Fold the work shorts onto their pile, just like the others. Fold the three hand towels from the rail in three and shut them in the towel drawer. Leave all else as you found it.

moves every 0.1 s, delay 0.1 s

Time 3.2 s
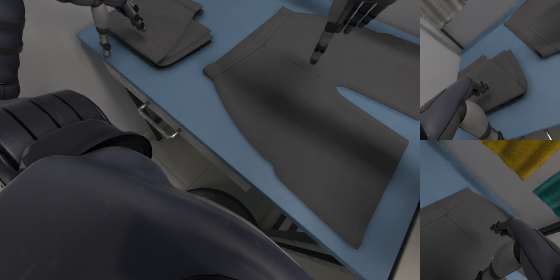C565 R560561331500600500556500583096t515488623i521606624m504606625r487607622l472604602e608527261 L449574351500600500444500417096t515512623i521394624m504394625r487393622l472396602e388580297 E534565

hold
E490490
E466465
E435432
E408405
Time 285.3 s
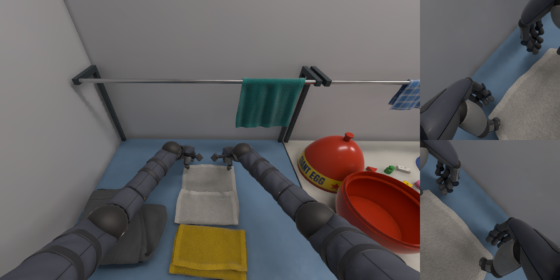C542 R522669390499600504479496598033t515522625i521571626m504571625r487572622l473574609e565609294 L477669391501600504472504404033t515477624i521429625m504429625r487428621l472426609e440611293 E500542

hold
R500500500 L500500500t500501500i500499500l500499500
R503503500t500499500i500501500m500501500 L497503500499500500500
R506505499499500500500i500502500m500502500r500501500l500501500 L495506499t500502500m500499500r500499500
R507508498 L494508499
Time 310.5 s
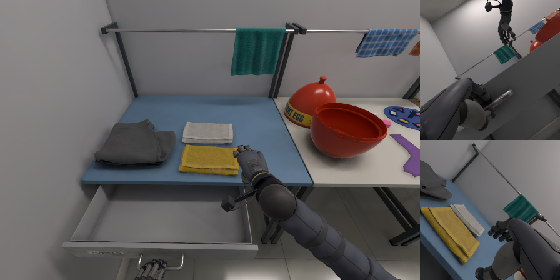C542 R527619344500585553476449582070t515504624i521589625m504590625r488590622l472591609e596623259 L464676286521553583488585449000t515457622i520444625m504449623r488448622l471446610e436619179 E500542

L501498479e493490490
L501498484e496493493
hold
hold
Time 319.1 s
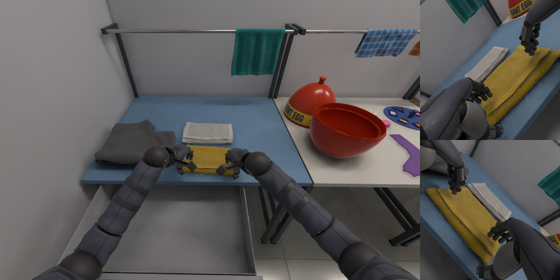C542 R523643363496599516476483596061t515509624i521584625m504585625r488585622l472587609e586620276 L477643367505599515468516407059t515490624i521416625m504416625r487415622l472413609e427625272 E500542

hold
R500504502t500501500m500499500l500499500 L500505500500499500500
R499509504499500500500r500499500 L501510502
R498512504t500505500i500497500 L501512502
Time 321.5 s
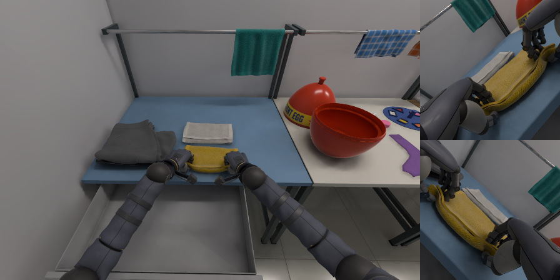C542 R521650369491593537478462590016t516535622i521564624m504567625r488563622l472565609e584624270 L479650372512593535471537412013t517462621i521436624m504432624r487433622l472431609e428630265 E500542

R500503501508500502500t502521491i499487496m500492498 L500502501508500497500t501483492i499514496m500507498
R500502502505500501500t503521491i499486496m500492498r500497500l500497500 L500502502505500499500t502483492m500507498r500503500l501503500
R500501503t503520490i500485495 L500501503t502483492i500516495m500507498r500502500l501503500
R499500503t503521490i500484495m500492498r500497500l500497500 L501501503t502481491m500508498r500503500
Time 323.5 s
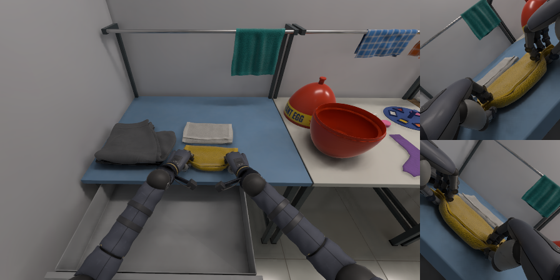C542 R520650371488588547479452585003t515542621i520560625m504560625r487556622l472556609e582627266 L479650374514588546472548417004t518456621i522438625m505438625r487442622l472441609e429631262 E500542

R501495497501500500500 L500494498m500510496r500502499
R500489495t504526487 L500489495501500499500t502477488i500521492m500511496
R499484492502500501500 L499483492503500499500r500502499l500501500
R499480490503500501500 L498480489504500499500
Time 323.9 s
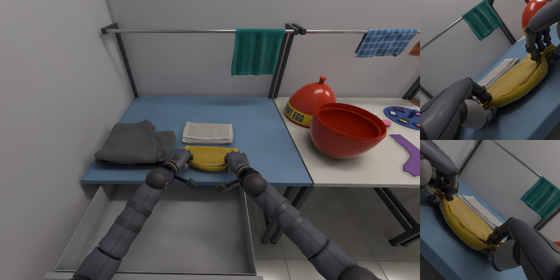C542 R521647370488587547479451585003t515542621i520560625m504560625r487555622l472556609e583627265 L479648373516587546473549417003t517456621i521437626m504438625r487443622l472442609e428631260 E500542

R499479487503500501500i500480492 L498479487503500499500i498521492r500502500
R498478486503500501500r500498499 L497478486502500500500t501476487
R497478485m501489495l500499500e504500496 L496477485502500500500
R495478484501501500500e503500498 L495478483m500511495l500501500
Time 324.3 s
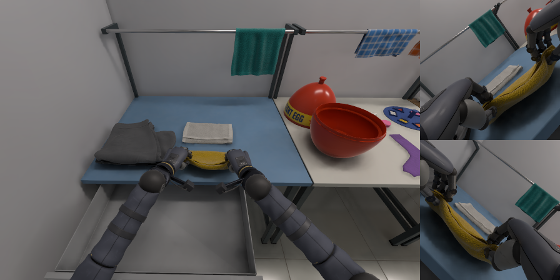C542 R520638365487585551479447582003t515543622i519560625m504560625r487555622l472556609e585627262 L478638368516585550473553419003t518456621i522438626m504438626r487445622l472443609e426632257 E500542

R493478483501500500500 L494478482501500499500
R493479482501500500500 L493478482501500499500
R492480482501500500500 L492480481501500500500
R491483481501500500500 L491484480501500500500
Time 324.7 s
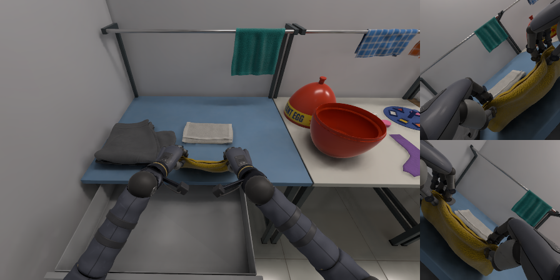C542 R517629357487584553480446582003t515543622i519560625m504560625r487554622l472555609e586628261 L476628360517584552474554420003t518456621i521437626m503438626r487445622l472444609e423632252 E500542

R491487480501500500500 L491488479
R490492480 L491492480501500500500
R490497480 L491497480500500500500
R490501480 L490501479
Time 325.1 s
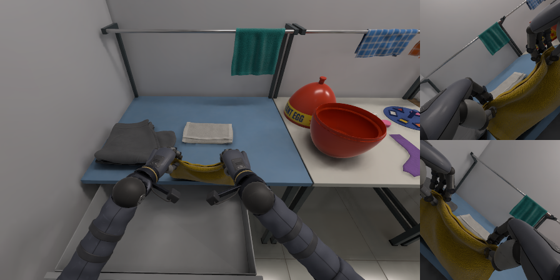C542 R514623350487583554480445581003t515543622i519560625m504560625r487554622l472555609e583630258 L472623352517583553474555421003t518456621i521437626m503438626r487445622l472444609e418632246 E500542

R488504479499500500500 L489504478499500500500
R488506480498500500500 L489506479499500501500
R489507481e495504490 L489508481498500501500
R490508484499500499500 L490508484
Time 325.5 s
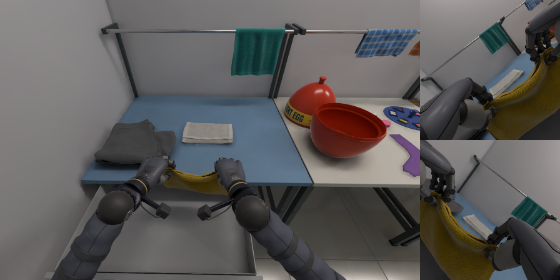C542 R509624340487584553480446582003t515543622i519560625m504560625r487554622l472555609e580632253 L467624341517584552474555420003t518456621i521437626m503438626r487445622l472444609e412631237 E500542

R492508488 L493507487
R495506492499500500500 L495506491
R498502496
R500500499
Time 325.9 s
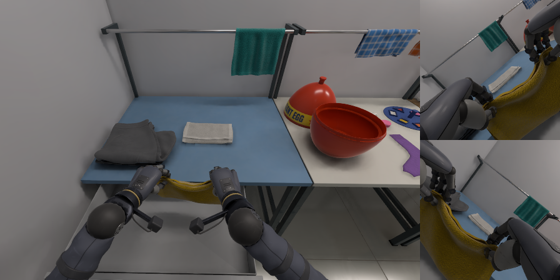C542 R505627334488585552480447582003t515543622i519560625m504560625r487554622l472555609e578634249 L464627336517585551474553420003t518456621i521437626m503438626r487445622l472444609e409630229 E500542

hold
hold
hold
hold
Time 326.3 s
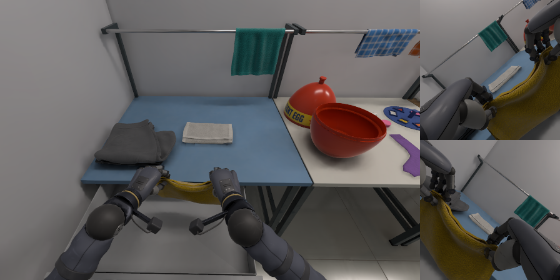C542 R505627334488585551480447582003t515543622i519560625m504560625r487554622l472555609e578634249 L463627335516585551474553420003t518456621i521437626m503438626r487445622l472444609e409630229 E500542

hold
hold
hold
hold
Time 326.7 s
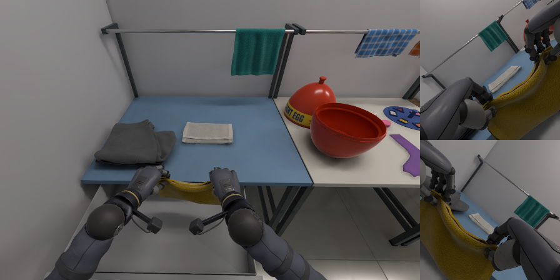C542 R505627334488585551480447582003t515543622i519560625m504560625r487554622l472555609e578634249 L463627335516585551474553420003t518456621i521437626m503438626r487445622l472444609e409630229 E500542

hold
hold
hold
hold
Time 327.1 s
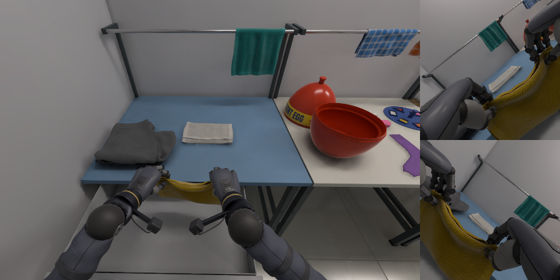C542 R505627334488585551480447582003t515543622i519560625m504560625r487554622l472555609e578634249 L463627335517585551474553420003t518456621i521437626m503438626r487445622l472444609e409630229 E500542

R500503503 L500503503499500500500
R500506506 L500506506
R500508509499500500500 L501508509
R501510511498500500500 L501511511499500501500
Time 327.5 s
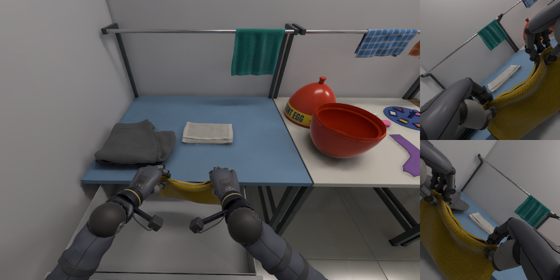C542 R505629336488585551480447583003t515543622i519560625m504560625r487554622l472555609e578634249 L463629337517585550474553419003t518456621i521437626m503438626r487445622l472444609e409630230 E500542

R501513512 L500513512498500501500
R501516513499500499500 L500515513
R500517512498500499500 L501517512498500500500
R500518511498500500500 L501518511498500501500
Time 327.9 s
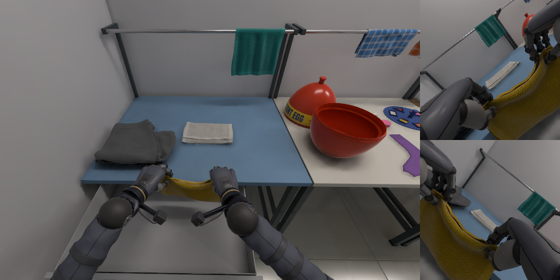C542 R505635341488586549479450584003t515543622i519560625m504560625r487554622l472555609e578633251 L464636343516586548473550418003t518456621i521438626m503438626r487445622l472444609e410630234 E500542

R500519509498500500500 L500519509498500501500
R500520506498500499500 L500520506
R500520503498500499500 L500520503498500500500
R500521501498500500500 L500521501498500501500i499522491
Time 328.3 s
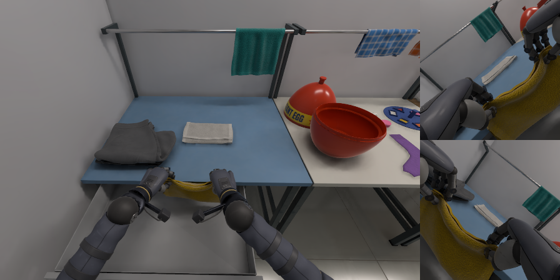C542 R505644344489588546479453585003t515542622i519560625m504560625r487554622l472555609e577633252 L464644346515588545472548416003t518456621i521438626m503438626r487445622l472444609e412631236 E500542

R500522500498500500500e501500497 L500522500498500501500
R500523499e501500497 L500523499
R501521498498500499500 L500521498498500501500i497521492
R500519497497500499500 L500520496
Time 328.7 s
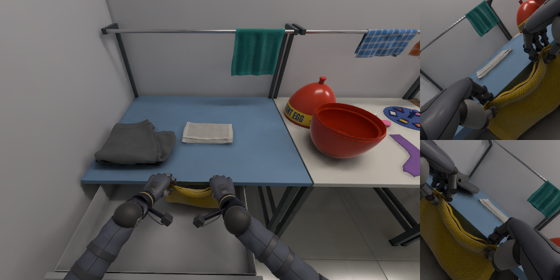C542 R505653344489589544479455587003t515542622i519560625m504560625r487554622l472555609e577634250 L464653346514589543472545415003t519456621i523438626m503439625r487445622l472444609e413632235 E500542

R499517492 L500517492498499501500
R499516487498500500500 L500515487497499501500i499522492m501511496
R500514483497500499500i501480492 L499514483497500501500t502475487r500501500
R500513481496500499500 L499514481497500501500
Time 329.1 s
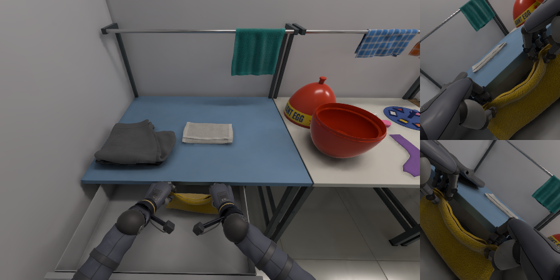C542 R505662340490591540478459588003t515542622i519560625m504560625r487554622l472555609e577635247 L464662342512591539472541413003t518456622i521438626m503440625r487445622l472444609e414632231 E500542

R499513481496500499500 L499513481497500501500t502474486i499522491l500501500
R499514482496500499500t503527486i498480492 L500513482496500501500t502473486m501511495r500501500
R499514483496500499500 L500514483496500501500
R499513483496500499500 L500514483496500501500
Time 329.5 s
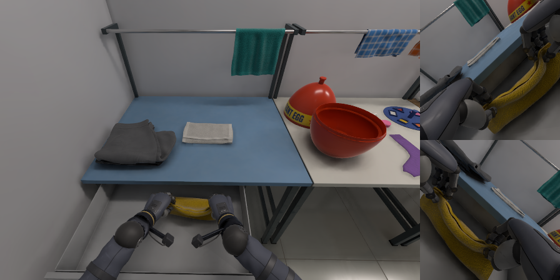C542 R505668332491593535478464591003t516542622i522559625m504560625r487554622l472555609e577635241 L463668333511593534471536411002t517456622i520438626m503440626r487446622l472445609e414632225 E500542

R499514483496500499500m500489496r500499500 L500513484496500501500
R499514484497500499500 L499513484496500501500
R500514485497500499500i498480492e502500492 L499513485497500501500
R500513486497500499500m501489495r500499500l500499500e502500494 L500513486497500501500
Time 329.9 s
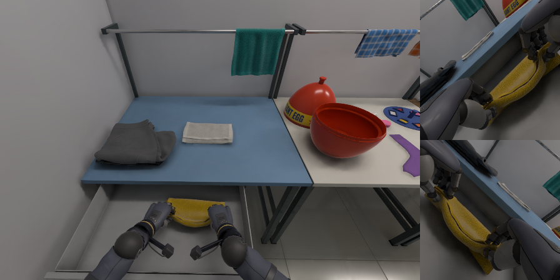C542 R504674324493595530477469592002t516542622i521559626m503559626r487553622l472555609e577636236 L463674326510595529471531409002t517456622i520438626m503440626r487446622l472445609e414631220 E500542

R500511488497500499500t504528486i499479492 L500512488497500501500
R499510490497500500500r500498500 L500511489498500501500
R499508492498500500500 L500508492498500501500
R500506494t504529485m501489495l500499500 L500506494
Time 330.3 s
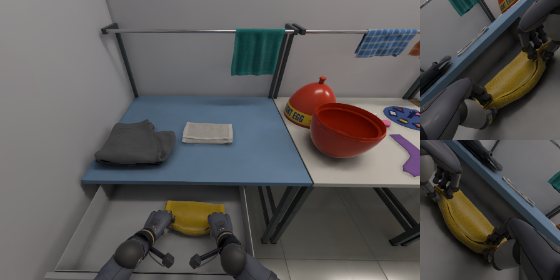C542 R504679319493596526477473594002t516542623i521559626m504559626r487553622l472554609e577636234 L463679321508596526470527408002t517457622i520438626m503440626r487446622l472445609e415631216 E500542

R500503497i498479491m501488495
R500501499
L499500500
hold
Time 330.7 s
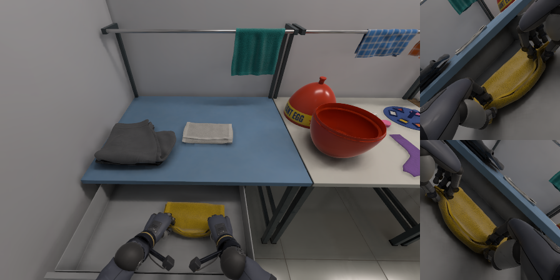C542 R504680318494596526477474594002t515542623i520559626m504559626r487552622l472553609e577636233 L463680319508597525470526408002t517457622i520438626m503440625r487446622l472445609e415631215 E500542

Rt504529485 L500500500
R500499500498500500500t503521490i500484493m500491496r500501500l500502500 L500499500499500500500t501481491i500518493m501509496r500499500l500499500
R500498500t501505498i501494497m500497498r500506500l500507500 L500498500498500501500t499498499i501508498m501502499r500494500l500494501
R501499499499500499500t500491501i501503499m500503499r501507499l500510500 L500499499t498511502i501500499m501498500r501492500l500493500
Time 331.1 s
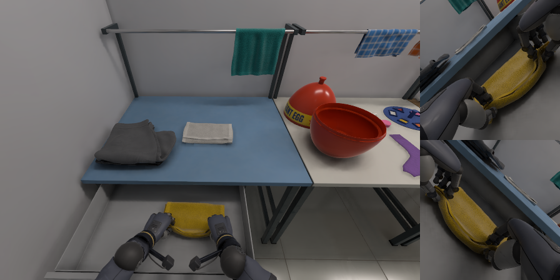C542 R504680318494597524477475594003t515541623i520559626m504559626r487553622l472554609e577636233 L463680319508597524470525408003t517457622i520438626m503440626r487446622l472444609e414630215 E500542

R501500497t500491502i501501500m501502500r501508499l500507500 L499500497499500500500t497512502l500493500
R501500495498500500500t499484502i500508500m501509500r501508499l500510500 L499500495498500500500t497517501i500493499m501493499r500491500l500490500
R501500495496500499500t499489501i500505500m500505500r500506500l500505500 L498499495497500501500t497510501i500496500m500497500r500496500l500495500
R501499495496500499500t500488500i500510500m500510500r500511501l500510500 L498499496496500501500t499512500i500490500m500490500r500490500l500490500
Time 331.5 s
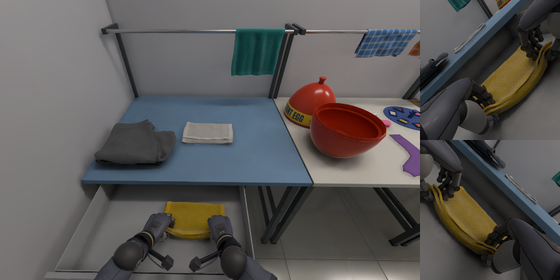C542 R505680316494597522476478595021t515529625i521564626m504565626r488563621l472566609e577636233 L462680318507597521470522407022t515472624i521435625m504435625r488436622l472434609e414630215 E500542

R501499495497500499500t500499500i500502500m500501500r500504501l500503500 L499500496497500501500t500502500i500497500m500496500r500496500l500496500
R502499495497500499500t500493500i500509500m500508500r500510500l500510500 L499499495498500501500t501508500i500490500m500489500r500490500l501489500
R501499495t500499500i500503500m500503500r500504500l500504500 L499499494498500501500t501501500i500497500m500497500r500496500l501496500
R501499495499500500500t500490500i500511500m500511500r500511500l501509500 L498499495t501509500i500490500m500490500r500489500l501491500
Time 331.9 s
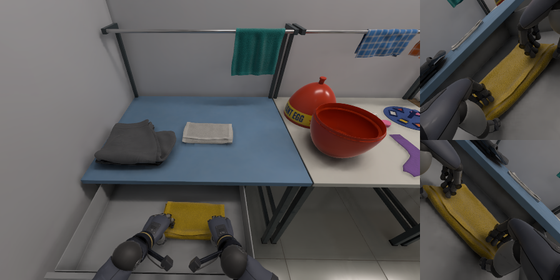C542 R505680314496598517476483596035t515522625i521572626m504572625r488572622l472574609e578636233 L462680315505598517469518406038t515480624i521427625m504426625r488427622l472424609e413630215 E500542

R502499495499500500500t500498500i500501500m500502500r500502500l501502500 L498499495499500500500t500502500i500498500m500498500r500497500l500498500
R501498496t500491500i500509500m500509500r500509500l501508500 L498498497499500500500t500509500i500491500m500491500r500491500l500493500
R501496498t500493500i500507500m500507500r500507500l500505500 L499496498500500500500t500507500
R501490500501500500500 L499490500501500500500i500494500l500495500
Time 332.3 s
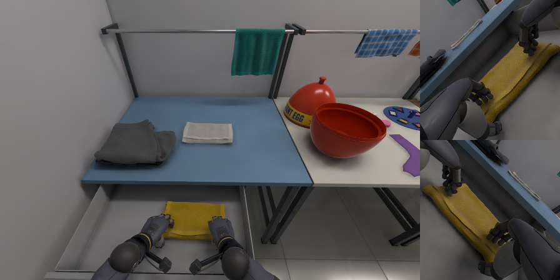C542 R506679312496599516476484596050t515515625i521579626m504580626r488580622l473582609e578636232 L461679314505599516469516406052t515486625i521420626m504419626r488419622l473418610e412629214 E500542

R501483502502500500500l500504500 L499483501502500499500l500497500
R501476504504500501500e503499504 L500476504503500499500
R501471507505500501500e504499506 L500471506504500499500
R502466511505500501500e502499509 L500466511505500498500
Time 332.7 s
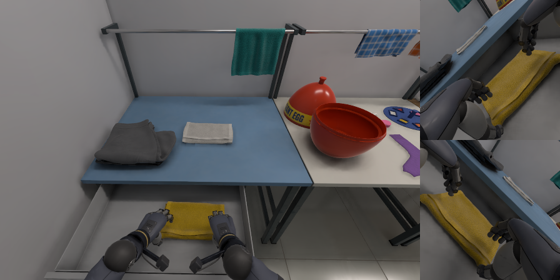C542 R506670313495598520476479595059t515510625i521584626m504584626r488585622l473587609e580635232 L461670315506598519470520407060t515491624i521416625m504416625r488416622l472414610e410628213 E500542

R503463515505500501500e502499512 L500463515506500498500
R504462520506500502500e502499516 L502462520506500498500
R505463524506500502500e501498520 L504463524506500498500
R506465528506500501500e500497524 L506465529506500498500
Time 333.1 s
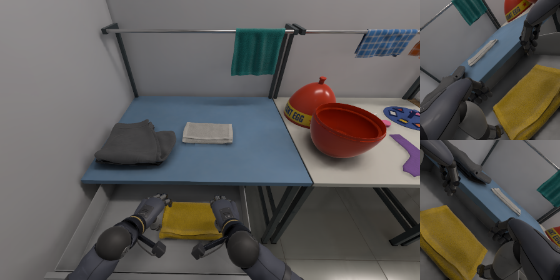C542 R508654321493596529477470593060t515510625i521584626m504584626r488585622l473587609e581635238 L461654323509596528470529409060t515491624i521416625m504416625r488416622l472414610e409628218 E500542

R507467531506500501500e500496526 L507466532506500498500
R507469533506500502500e501495527 L507470533506500498500
R507472534505500502500e500493527 L507473534505500498500
R506476535503500501500e499492529 L507475535
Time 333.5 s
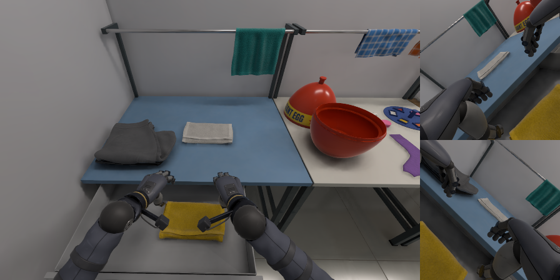C542 R510639335491593537478462590060t515510625i521584626m504584626r488585622l473587609e581633249 L464640337512592536471538412060t515491624i521416625m504416625r488416622l472414610e411631232 E500542

R506478536e497490532 L506477535
R506479537499500500500e496489534 L506479536499500501500
R506480537498500499500e495487535 L506480538498500501500
R507480538498500499500e495485535 L506481539
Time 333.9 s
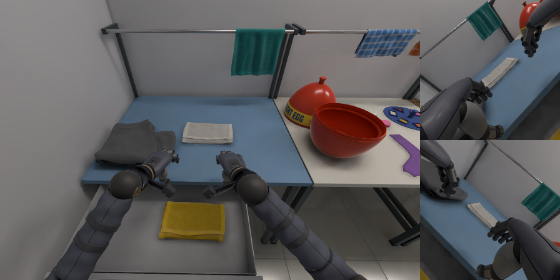C542 R513630351491592537478462590060t515510625i521584626m504584626r488585622l473587609e580629263 L467630353512593536471538412060t515491624i521416625m504416625r488416622l472414610e415630251 E500542

R507481540498500500500e495483533 L507481539498500500500
R507483541498500500500e494481532 L507483540498500501500
R507484542498500500500e493480531 L507484542498500501500
R507486543498501499500e492479530 L507486544
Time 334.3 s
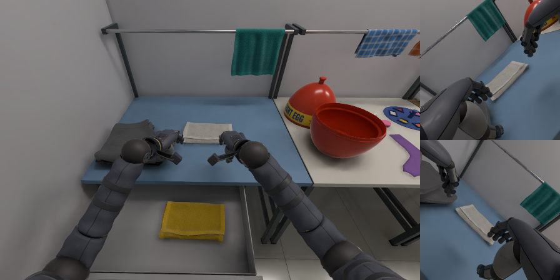C542 R516622369491594534477465591060t515510625i521584626m504584626r488585622l473587609e578621278 L470622371511594533471535411060t515491624i521416625m504416625r488416622l472414610e421624271 E500542

R506488543 L507487544499500500500
R506490540499500500500 L506490539499500500500
R506493534499500500500 L505493534499500501500
R504495527499500500500 L504496527499500501500e506480521
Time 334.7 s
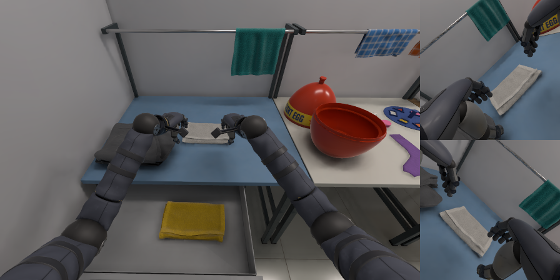C542 R518618385492595531477468592060t515510625i521584626m504584626r488585622l473587609e574612290 L473618387510595530470532410060t515491624i521416625m504416625r488416622l472414610e428615287 E500542

R502497520e499484513 L503497520e498482516
R502498511 L500498511e497490508
Le499498502
hold
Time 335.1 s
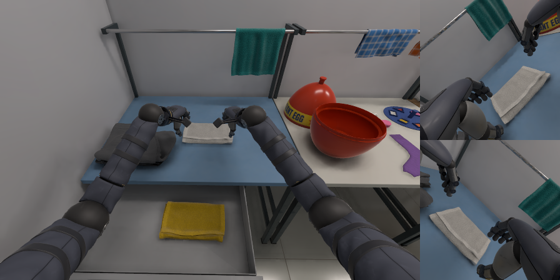C542 R520616395492595530477469592060t515510625i521584626m504584626r488585622l473587609e573605296 L474616396510595529470531410060t515491624i521416625m504416625r488416622l472414610e429607294 E500542

hold
L500501500
R500505500e500504500 L500505500e500505500
R500513500e500513500 L500513499e500513500
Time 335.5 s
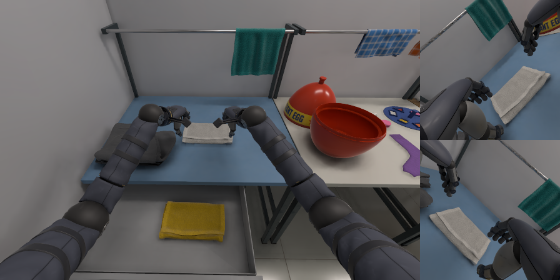C542 R520616395492595530477469592060t515510625i521584626m504584626r488585622l473587609e573606296 L474616397510595530470531410060t515491624i521416625m504416625r488416622l473414610e429607294 E500542

R500521499e500519500 L500521500e500520500
R499525500e500522499 L500524500e500522499
R499525500e500521499 L500524500e500521499
R500520500e499520500 L500520500e500519500
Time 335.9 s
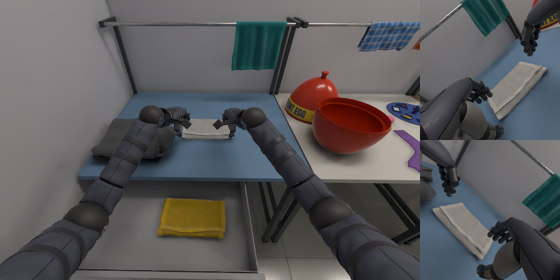C542 R520618395492595530477469592060t515510625i521584626m504584626r488585622l473587609e573605295 L474618396510595529470531410060t515491624i521416625m504416625r488416622l473414610e429607293 E500542

R501514500e500517502 L500514500e500517502
R500507499e500511503 L500506500e500511502
L500501500e500504501
hold
